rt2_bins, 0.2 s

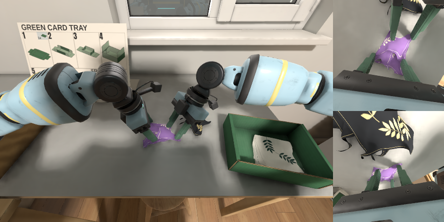R 495 -27 797, -26 46 -85, -87 -49 0, 46. L 499 52 799, 7 -34 -94, -96 -26 3, 71. Base. Head 0 46. Camera 238 0 1153, 70 0 -71, 0 -100 0

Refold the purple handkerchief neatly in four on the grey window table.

0 128 128 128 128 128 128 149 127 127 134 128 128 128 91 128 128 128 128 128
